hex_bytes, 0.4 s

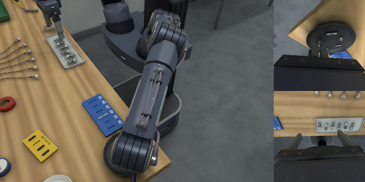R -315 440 732, 0 100 0, -60 0 80, 110. L 2 601 297, 6 90 44, -99 0 13, 5. Camera 1431, 0 74 68, 100 0 0

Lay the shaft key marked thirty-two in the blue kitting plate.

805800807800800800000530B0586094C809AA2FFF
